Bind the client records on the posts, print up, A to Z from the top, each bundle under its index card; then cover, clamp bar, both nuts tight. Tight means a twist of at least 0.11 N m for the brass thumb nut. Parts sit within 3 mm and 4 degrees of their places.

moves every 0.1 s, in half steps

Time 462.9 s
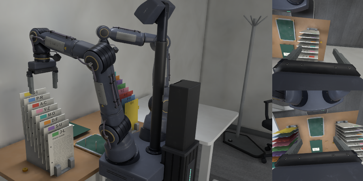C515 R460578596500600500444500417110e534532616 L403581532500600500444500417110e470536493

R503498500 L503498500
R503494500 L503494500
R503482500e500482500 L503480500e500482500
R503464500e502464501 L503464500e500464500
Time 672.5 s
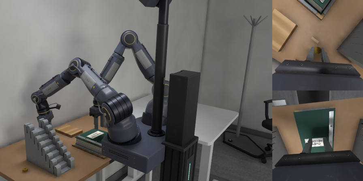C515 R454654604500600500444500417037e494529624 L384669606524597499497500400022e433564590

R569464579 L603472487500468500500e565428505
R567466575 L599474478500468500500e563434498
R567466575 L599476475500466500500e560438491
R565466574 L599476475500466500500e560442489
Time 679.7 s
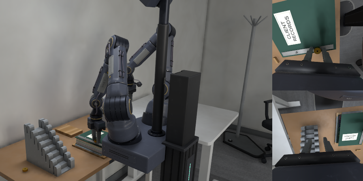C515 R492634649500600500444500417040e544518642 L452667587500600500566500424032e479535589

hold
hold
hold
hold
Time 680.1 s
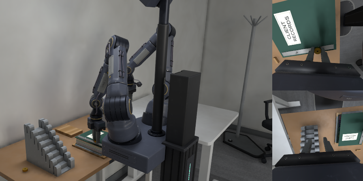C515 R492634649500600500444500417040e544518642 L452667587500600500566500424022e479535589

L500498497500524500500
L500500497500568500500
L500500497500600500500
L500498497500612500500
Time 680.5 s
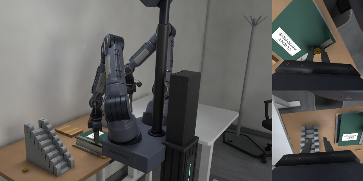C515 R492634649500600500444500417040e544518642 L452667587500600500518500402022e474533586

L500498497500612500500
L500498497500612500500
L501498498500610500500
L501498498500610500500
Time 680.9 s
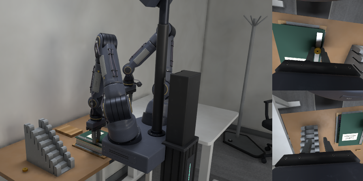C515 R492634649500600500444500417040e544518642 L452667587500600500439500421022e466532581

L501498498500608500500
L501498498500612500500
L501498498500610500500
L501498498500610500500
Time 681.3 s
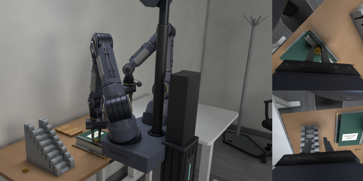C515 R492634649500600500444500417040e544518642 L452667587500600500400500491022e461531579

L501498498500610500500
L501498498500612500500
L501498498500610500500
L501498498500608500500e489500492
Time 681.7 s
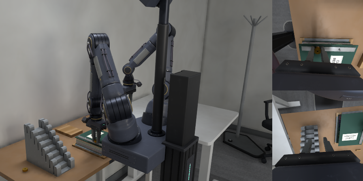C515 R492634649500600500444500417040e544518642 L452667587500600500427500568022e457531576

L501498498500608500500
L501498498500610500500
L501498498500608500500
L502498497500610500500
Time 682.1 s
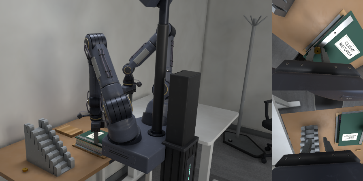C515 R492634649500600500444500417040e544518642 L452667587500600500500500600022e454531574

L502498497501610498500
L502498497500610500500e476502485
L502498497500610500500
L502498497500610500500e470504481
